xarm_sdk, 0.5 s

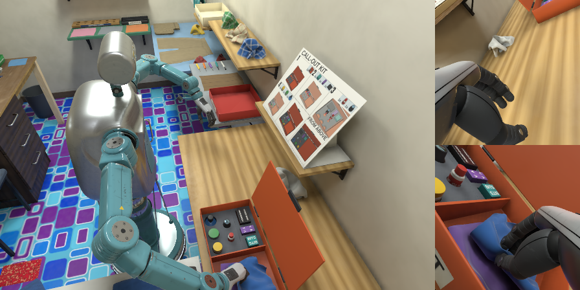R 386 -585 39, 17 7 -98, 91 36 18, 0, tips 16 43 123, 22 57 125, 5 56 125. L 438 205 128, 0 -13 -99, -64 76 -10, 40, tips 15 -20 124, 21 -74 125, 4 -74 125. Base. Camera 234 -949 1012, 17 73 -66, 97 -23 0
right.set_servo_cartesian([385.7, -584.8, 38.7, 169.6, -0.2, 111.7])
right.set_gripper_position(0)
right.move_thumb(16.3, 42.6, 122.6)
right.move_index(22.2, 56.5, 125.1)
right.move_middle(4.9, 56.1, 124.5)
left.set_servo_cartesian([437.8, 204.9, 128.1, -174.2, -5.1, -140.7])
left.set_gripper_position(351)
left.move_thumb(15.2, -19.6, 124.0)
left.move_index(21.0, -74.3, 125.0)
left.move_middle(3.9, -74.2, 125.2)
base.move(0.0, 0.0, 0.0)

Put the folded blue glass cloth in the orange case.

right.set_servo_cartesian([382.3, -584.7, 35.7, 171.1, -0.2, 111.6])
right.move_thumb(18.8, 65.4, 111.5)
right.move_index(19.9, 39.3, 117.7)
right.move_middle(5.0, 48.3, 120.6)
left.set_gripper_position(354)
left.move_thumb(15.6, -19.9, 124.0)
left.move_index(21.0, -73.6, 124.9)
left.move_middle(4.0, -74.3, 125.1)
base.move(0.0, -0.1, 0.0)
